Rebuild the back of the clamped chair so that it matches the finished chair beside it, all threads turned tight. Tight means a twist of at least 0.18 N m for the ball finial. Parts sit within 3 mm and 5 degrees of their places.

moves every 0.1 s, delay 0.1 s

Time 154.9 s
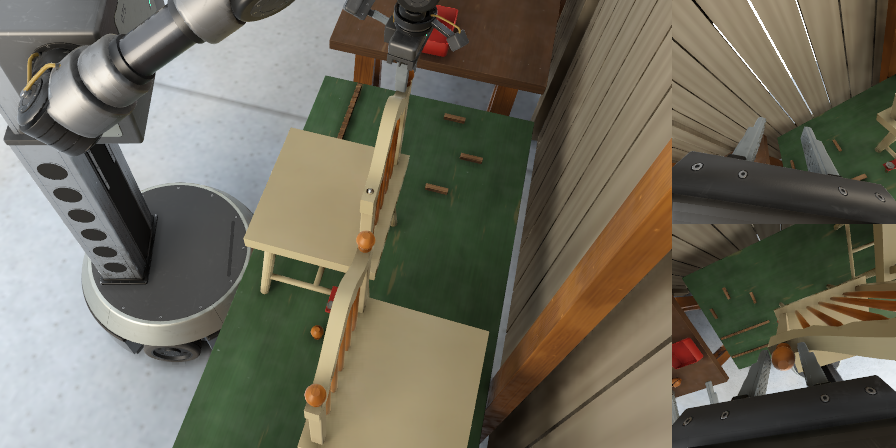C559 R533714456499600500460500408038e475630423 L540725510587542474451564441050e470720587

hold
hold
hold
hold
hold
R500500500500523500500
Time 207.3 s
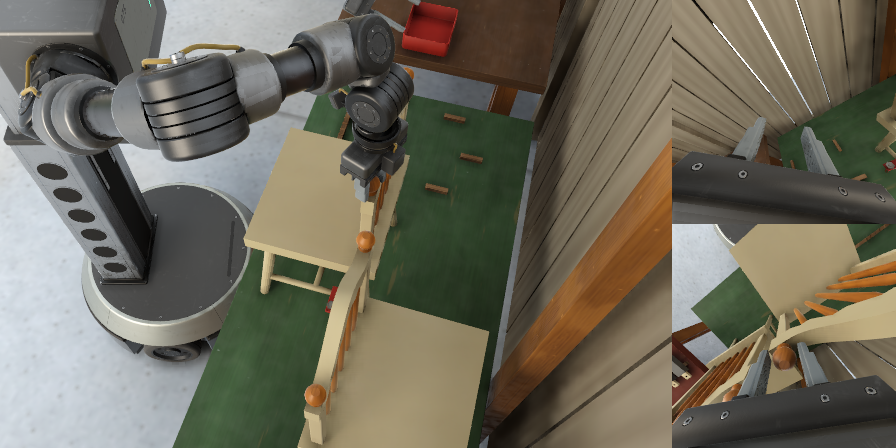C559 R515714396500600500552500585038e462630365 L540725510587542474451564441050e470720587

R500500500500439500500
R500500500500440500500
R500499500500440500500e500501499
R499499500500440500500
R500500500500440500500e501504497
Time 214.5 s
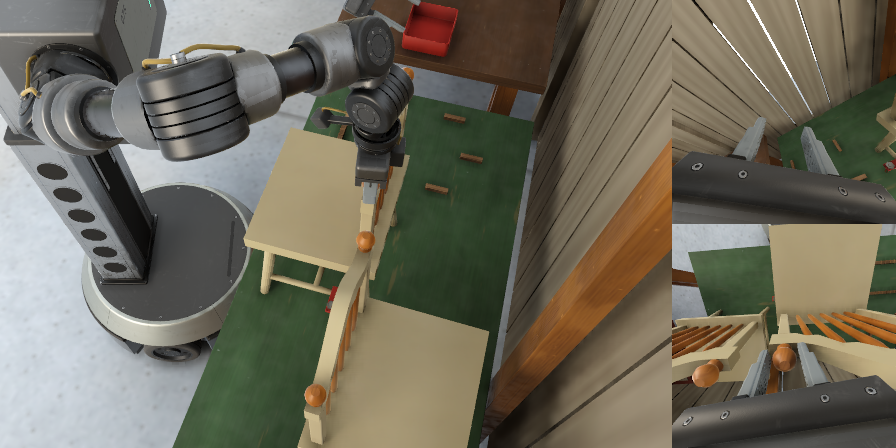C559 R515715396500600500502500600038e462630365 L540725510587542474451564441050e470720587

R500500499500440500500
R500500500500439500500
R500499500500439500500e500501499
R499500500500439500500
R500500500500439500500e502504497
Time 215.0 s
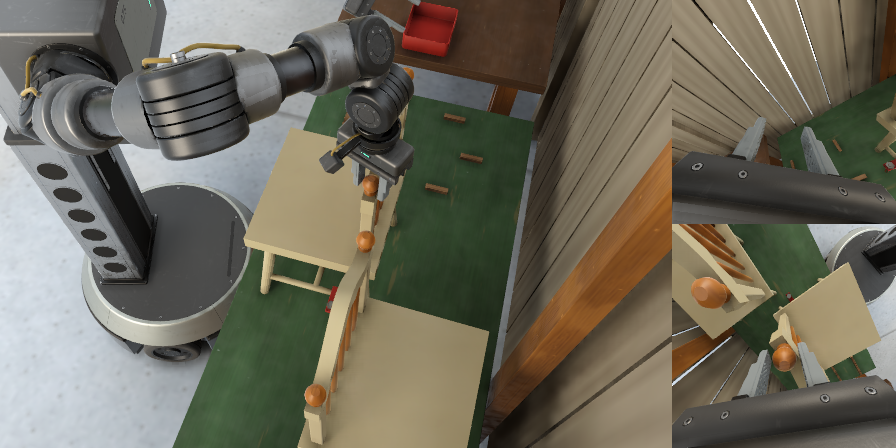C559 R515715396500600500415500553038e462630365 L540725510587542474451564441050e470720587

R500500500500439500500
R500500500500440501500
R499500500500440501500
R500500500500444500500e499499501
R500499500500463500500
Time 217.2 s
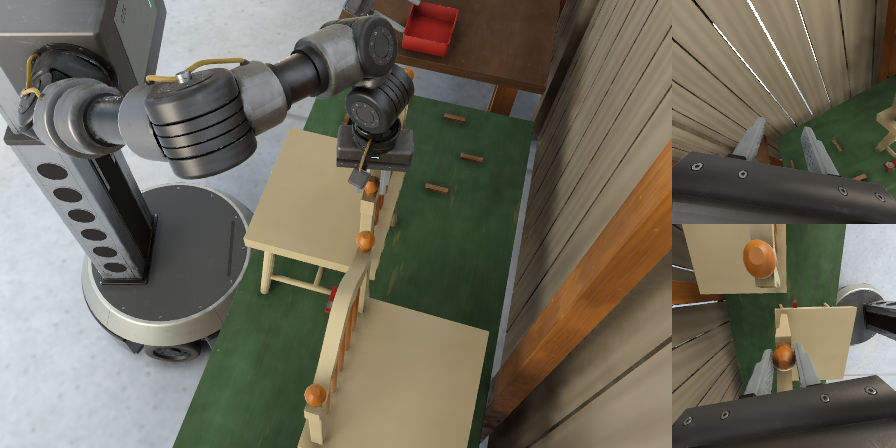C559 R515715396500600500402500520028e464634363 L540725510587542474451564441050e470720587

R499501500500559500500
R500501500500560500500e500501499
R500501500500561500500e500499501
R500501500500561500500
R500501500500560500500e500500501
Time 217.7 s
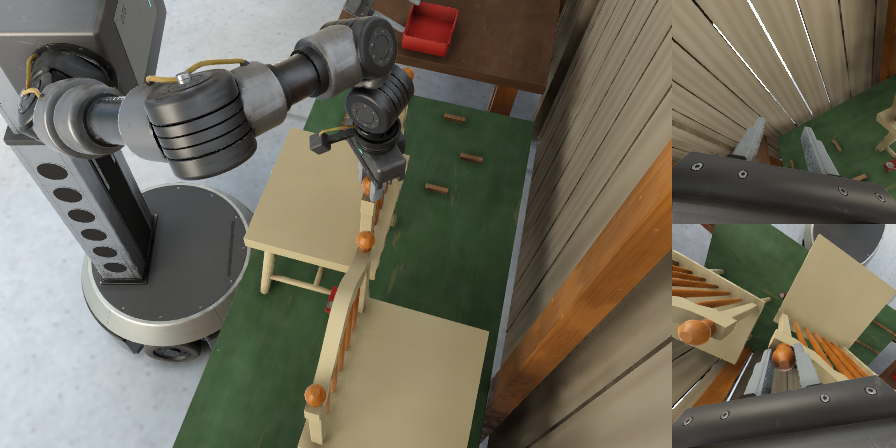C559 R515715396500600500466500594028e464634363 L540725510587542474451564441050e470720587

R500501500500560500500
R500502500500560500500e501500501
R500502500500561500500e500498501
R500502499500560500500
R500502499500560500500e501503499
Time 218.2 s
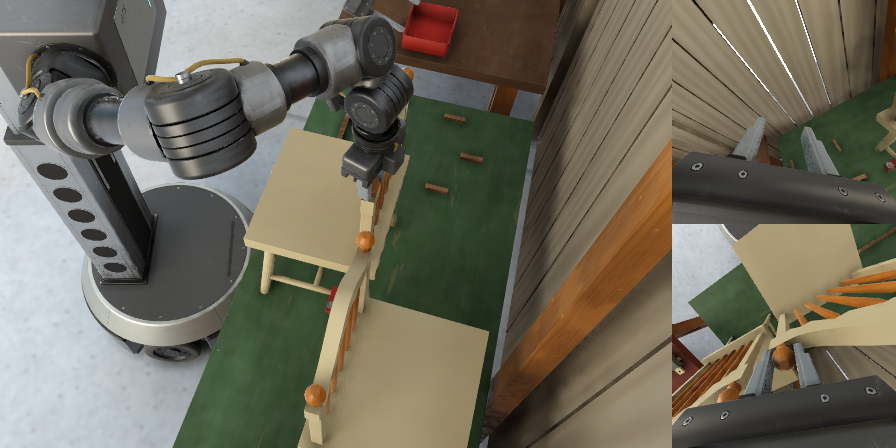C559 R515715396500600500572500570028e464634363 L540725510587542474451564441050e470720587

R500502499500560500500e500500501
R500502499500560501500
R500502500500560500500e501500500
R500502500500560500500e500499501
R499502500500561500500
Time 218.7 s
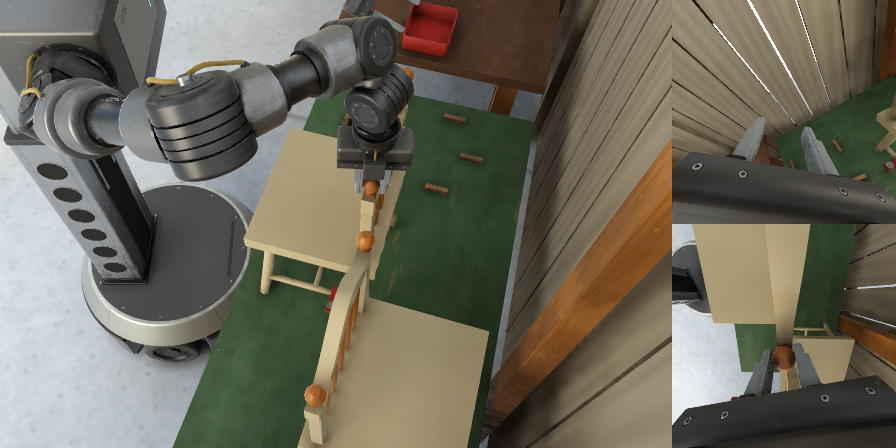C559 R515715396500600500599500485028e464634363 L540725510587542474451564441050e470720587

R500502500500560500500e500501499
R500502499500561501500e500499500
R500502499500561501500
R500502500500556500510e500500500
R500502500501537500500
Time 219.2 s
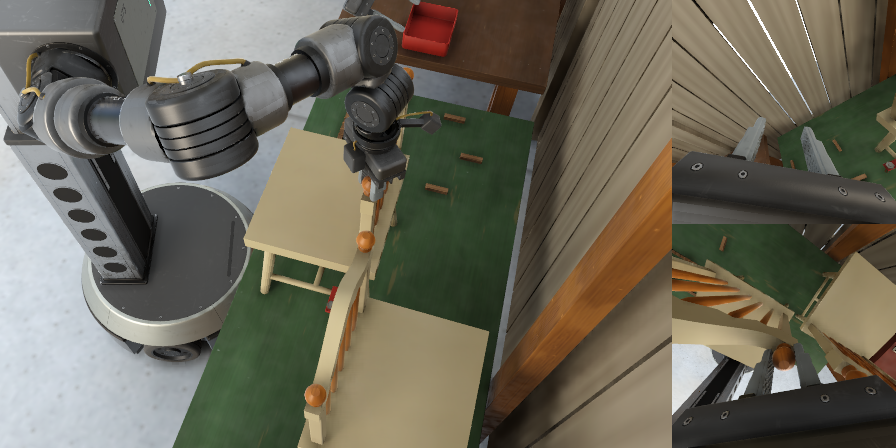C559 R515715396500600500529500404028e464634363 L540725510587542474451564441050e470720587

hold
hold
R500499500500497500500
R500499500500481500500e498494504
R500499500500462500500
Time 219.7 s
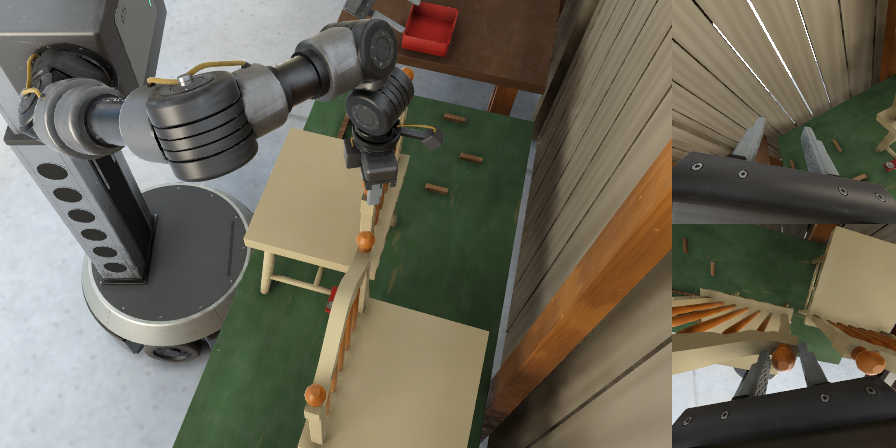C559 R515715396500600500524500403038e464633363 L540725510587542474451564441050e470720587

R500499500500451500500
R500499500500450500500
R500499500500450500500
R500500500500450500500
R499500500500449500500
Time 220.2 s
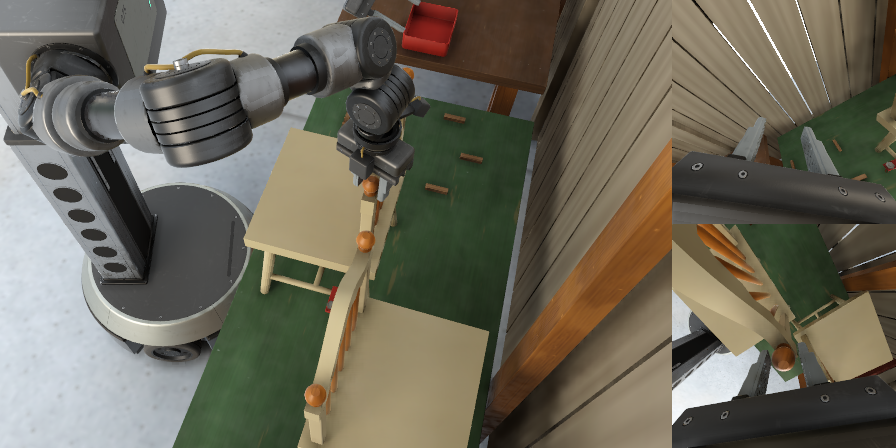C559 R515715396499600500584500446038e463631365 L540725510587542474451564441050e470720587

R499500500500449500500e499499500
R500500500500449500500e501503498
R500500500500453500500
R500500500500469500500
hold
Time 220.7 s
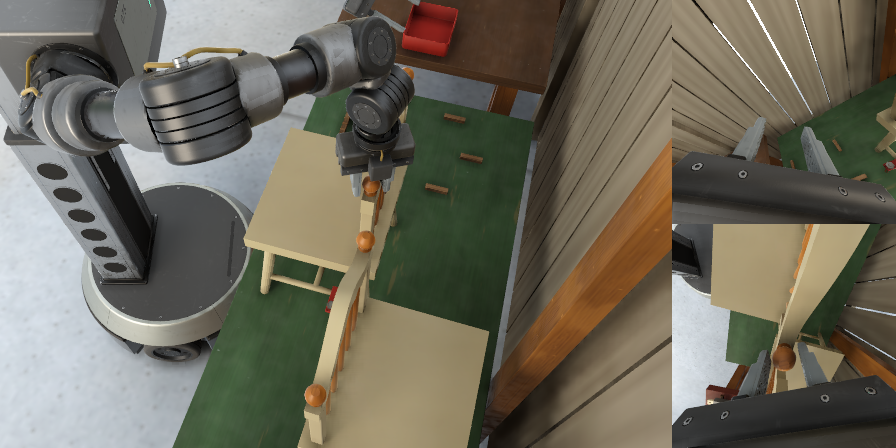C559 R515715396499600500596501527038e463631365 L540725510587542474451564441050e470720587

R499500500500497500500
R500500500500500500462
hold
hold
hold
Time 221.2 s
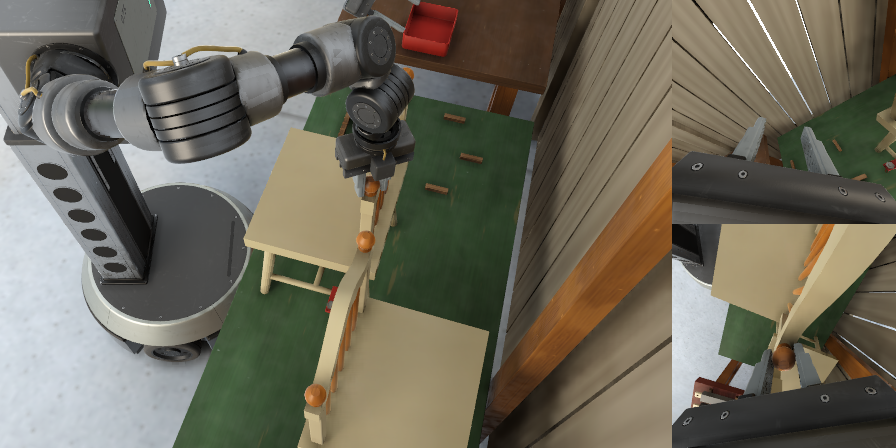C559 R515715396500600500595501532028e463630365 L540725510587542474451564441050e470720587

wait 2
R500500500500506500500
R500501500500513500500
R500501500500524500500
R500501500500531500500
R500501500500533500500
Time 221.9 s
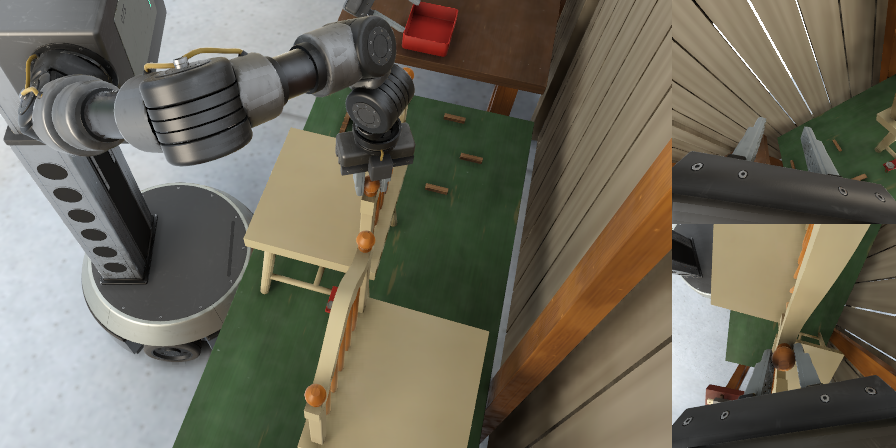C559 R515715396500600500599500516028e463631365 L540725510587542474451564441050e470720587

R500501500500530500500
R500501500500526500500
R500501500500523500500e500501499
R500501500500521500500
R500501500500521500500
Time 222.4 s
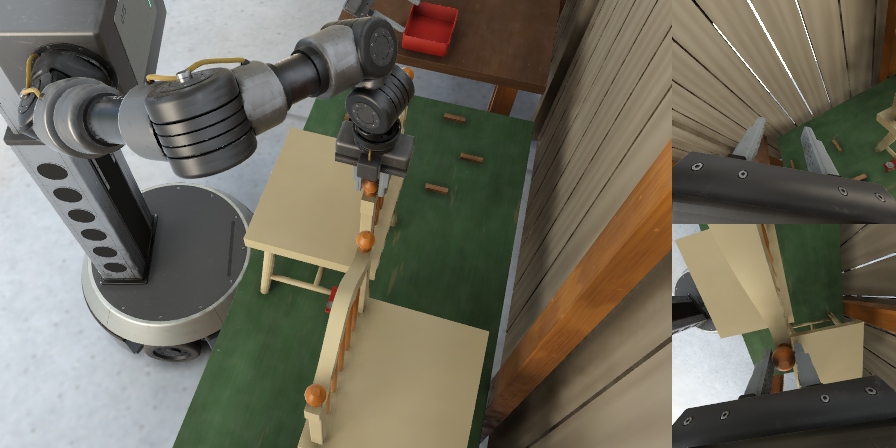C559 R515715396500600500594500465028e464633363 L540725510587542474451564441050e470720587

R500501500500521500500
R500501500500520500500
R500501500500515500500
R500501500500510500500
R500501500500508500500
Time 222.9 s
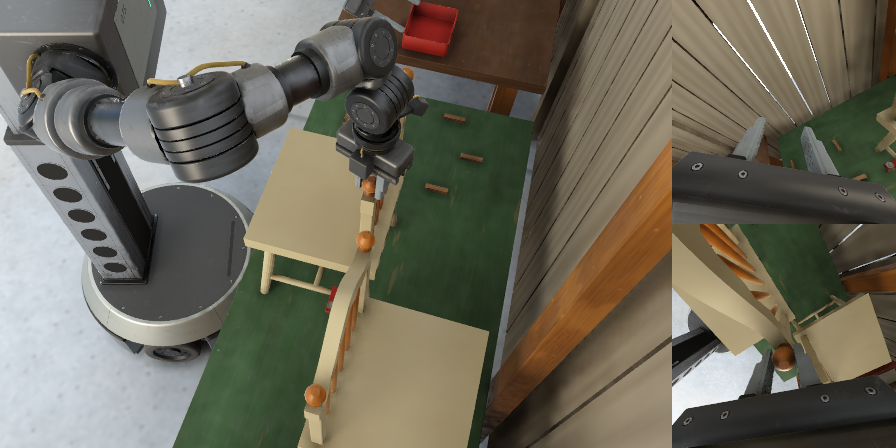C559 R515715396500600500579500439028e464635363 L540725510587542474451564441050e470720587

R500501500500507500500
R500501500500507500500
R500501500500507500500
R500501500500507500500e500498502
R500500500500499500500
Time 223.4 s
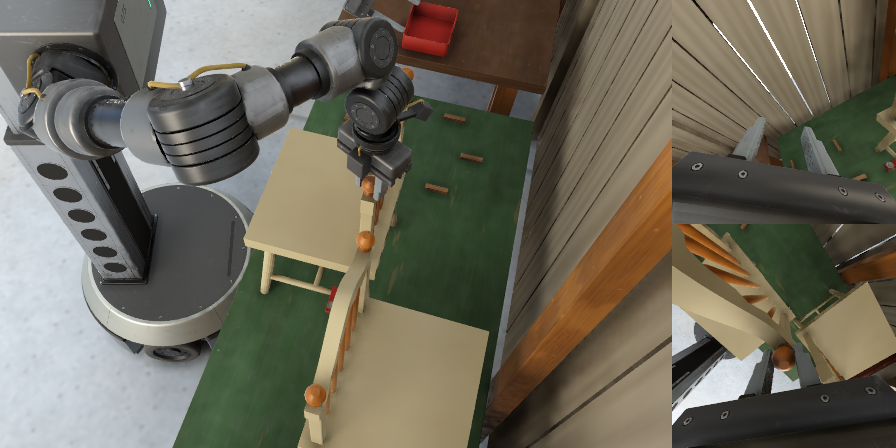C559 R515715396500600500572500430028e464635362 L540725510587542474451564441050e470720587

hold
hold
hold
hold
R500500500500506500500
R500500500500513500500e499497501
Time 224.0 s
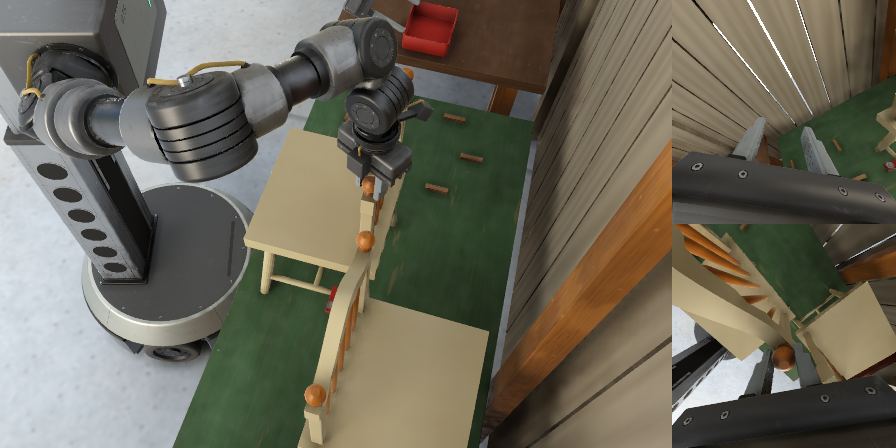C559 R515715396500600500572500431028e464634363 L540725510587542474451564441050e470720587

R500500500500516500500
R500500500500516500500
R500500500500514500500
R500500500500512500500
R500500500500508500500
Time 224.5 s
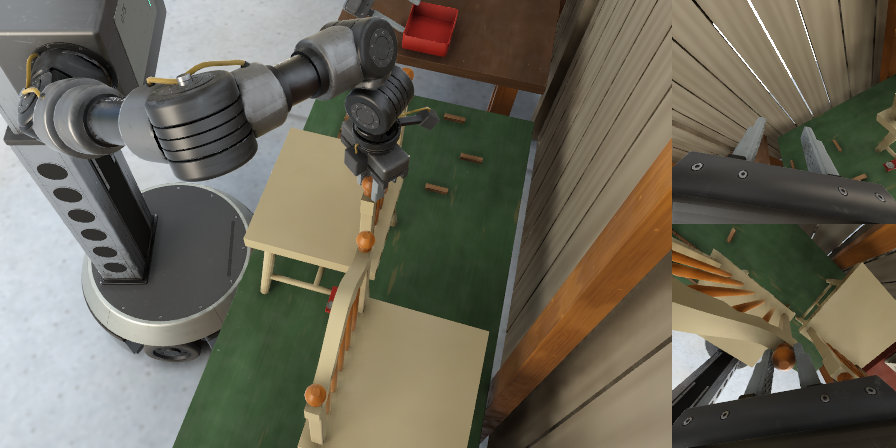C559 R515715396500600500555500416028e464634363 L540725510587542474451564441050e470720587

hold
hold
R500500500500501500522
hold
hold
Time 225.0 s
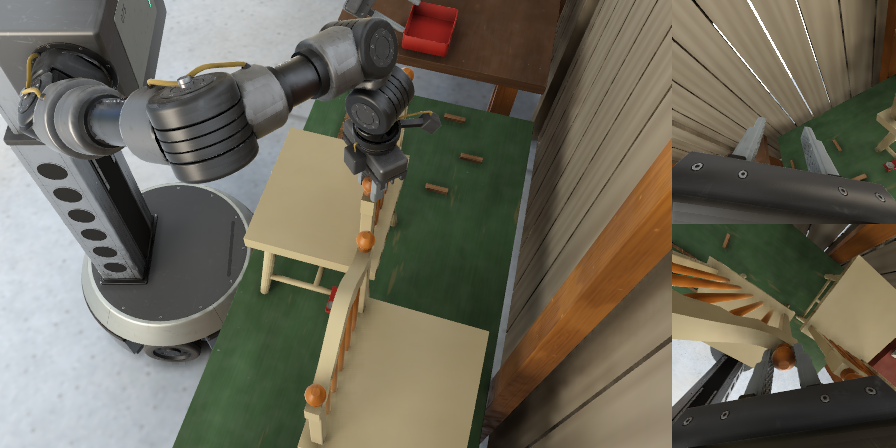C559 R515715396500600500550500413028e464635362 L540725510587542474451564441050e470720587

hold
hold
hold
R499497500
R499485500
R496471500500499500500e487478508
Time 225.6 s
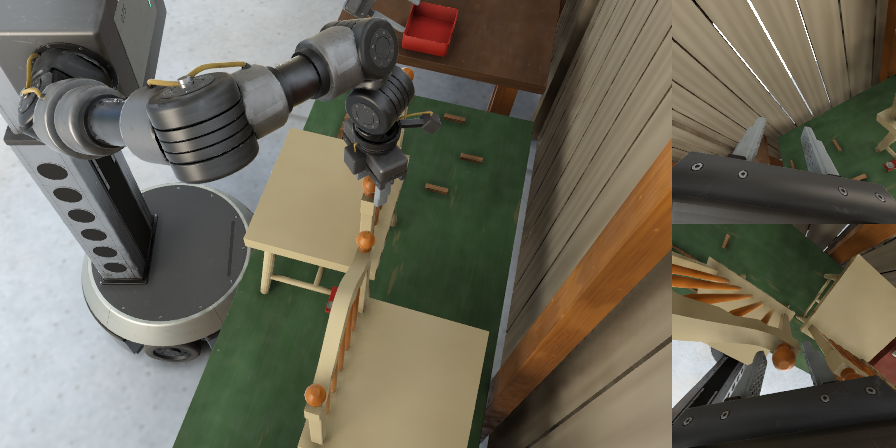C559 R515715396500600500549500413050e464634362 L540725510587542474451564441050e470720587

R483464500500497500500e476470504
R467467500500496500500e470473493
R454480499500495500500e469485479
R448495498500495500500e470496472
R447503498500495500500e472502471
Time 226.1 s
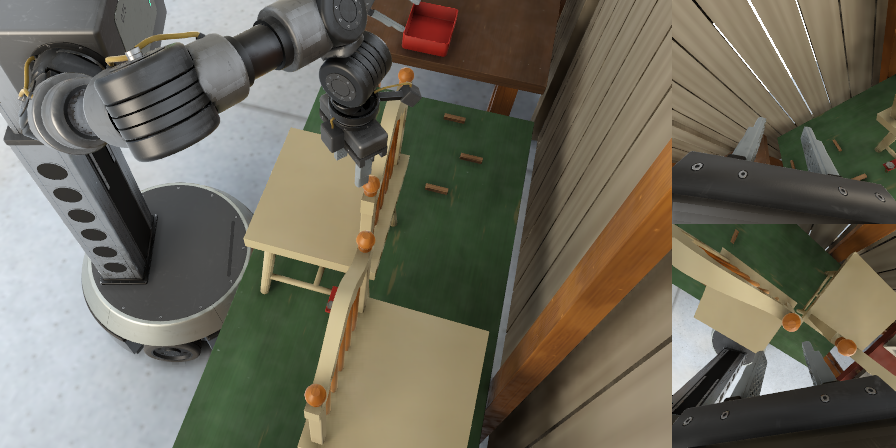C559 R501701396500600500554500416050e450624357 L540725510587542474451564441050e470720587

R450504499500495501500e474503474
R460503500500496501500e480502481
R471502500
R485501500
hold
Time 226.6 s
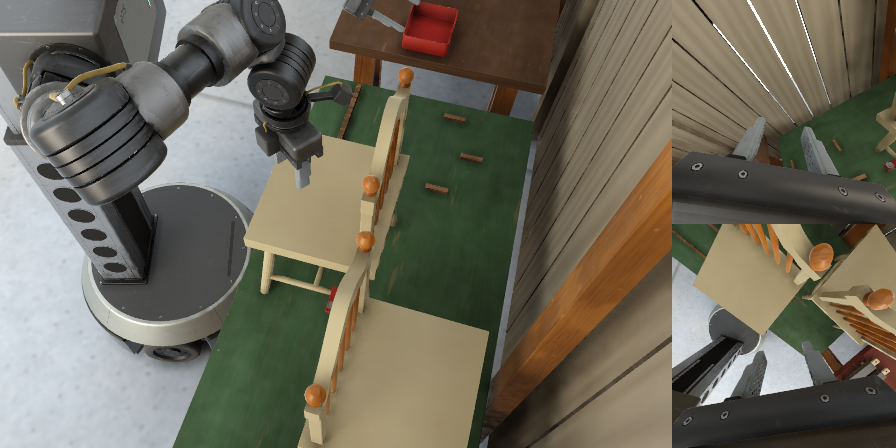C559 R482702396500600500559500419050e441625349 L540725510587542474451564441050e470720587

R500501500
hold
hold
hold
hold
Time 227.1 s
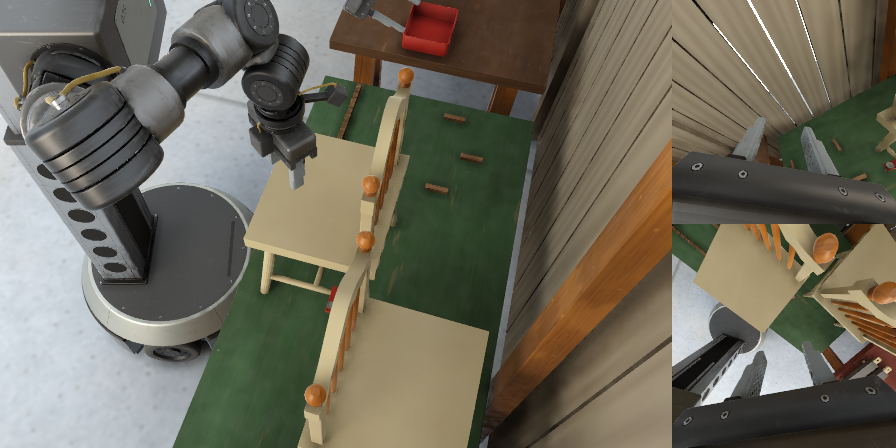C559 R481703396500600500559500419050e441625348 L540725510587542474451564441050e470720587

hold
hold
hold
hold
hold
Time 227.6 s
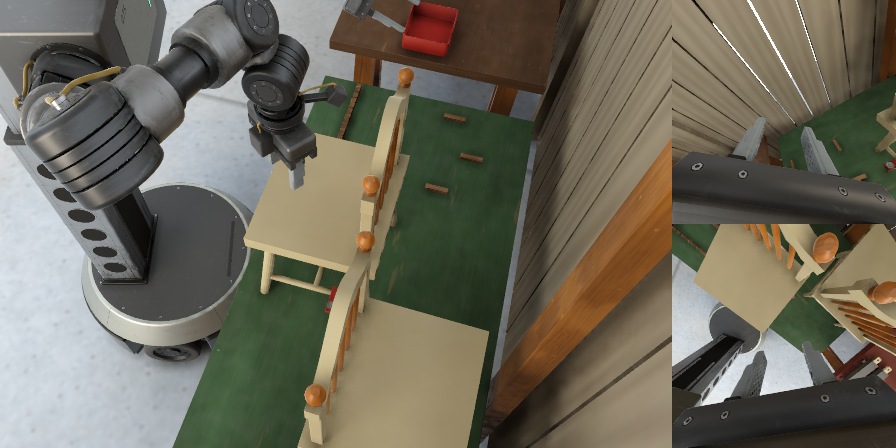C559 R481703396500600500559500419050e441625348 L540725510587542474451564441050e470720587

hold
hold
hold
hold
hold
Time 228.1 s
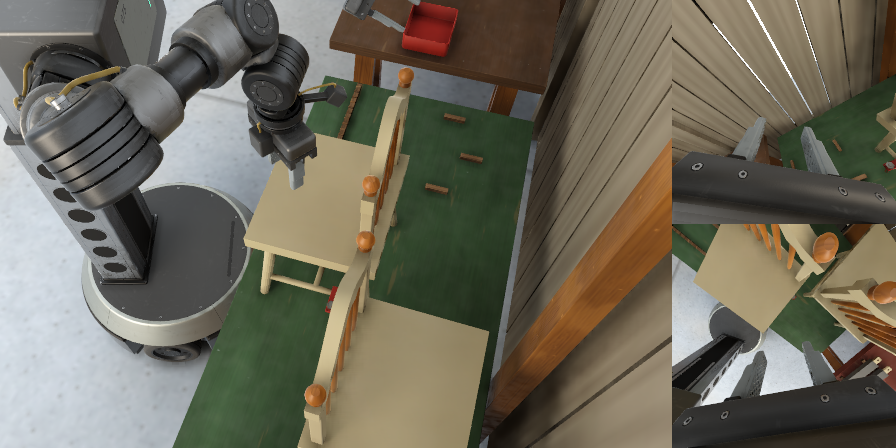C559 R481703396500600500559500419050e441625348 L540725510587542474451564441050e470720587

done
